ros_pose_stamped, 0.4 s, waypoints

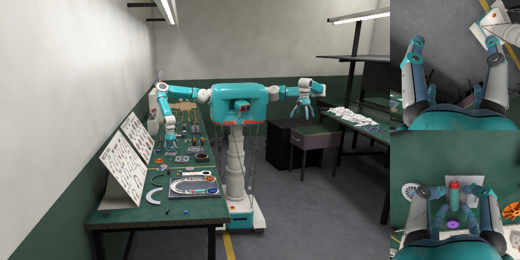R 292 -526 826, 0 1 -100, 58 -81 0, 40, tips 0 -27 123, 27 0 123, 0 27 123, -27 0 123. L 394 359 1071, 0 0 -100, 0 -100 0, 126, tips 0 73 123, 73 0 123, 0 -73 123, -73 0 123. Base. Camera 2071 -408 1516, -95 3 -30, 4 100 -2
right_pose: {position: {x: 0.2921, y: -0.5259, z: 0.8259}, orientation: {x: -0.952, y: -0.305, z: -0.002, w: 0.003}}
right_gripper: {position: 0.0402}
right_thumb: {thumb_x: 0.0000, thumb_y: -0.0266, thumb_z: 0.1226}
right_index: {index_x: 0.0270, index_y: 0.0000, index_z: 0.1228}
right_middle: {middle_x: 0.0000, middle_y: 0.0270, middle_z: 0.1233}
right_ring: {ring_x: -0.0272, ring_y: 0.0000, ring_z: 0.1230}
left_pose: {position: {x: 0.3938, y: 0.3594, z: 1.0715}, orientation: {x: -1.000, y: 0.000, z: 0.001, w: 0.000}}
left_gripper: {position: 0.1261}
left_thumb: {thumb_x: 0.0000, thumb_y: 0.0727, thumb_z: 0.1231}
left_index: {index_x: 0.0728, index_y: 0.0000, index_z: 0.1231}
left_middle: {middle_x: 0.0000, middle_y: -0.0728, middle_z: 0.1231}
left_ring: {ring_x: -0.0728, ring_y: 0.0000, ring_z: 0.1231}
base: {forward: 0.0000, left: 0.0000, turn_left: 0.000}

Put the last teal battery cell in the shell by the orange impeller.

right_pose: {position: {x: 0.2918, y: -0.5262, z: 0.8236}, orientation: {x: -0.952, y: -0.305, z: -0.002, w: 0.002}}
right_gripper: {position: 0.0401}
right_thumb: {thumb_x: 0.0000, thumb_y: -0.0267, thumb_z: 0.1226}
right_index: {index_x: 0.0271, index_y: 0.0000, index_z: 0.1228}
right_middle: {middle_x: 0.0000, middle_y: 0.0271, middle_z: 0.1232}
right_ring: {ring_x: -0.0273, ring_y: 0.0000, ring_z: 0.1229}
left_pose: {position: {x: 0.3937, y: 0.3595, z: 1.0715}, orientation: {x: -1.000, y: -0.001, z: 0.001, w: 0.000}}
base: {forward: -0.0003, left: 0.0000, turn_left: 0.000}
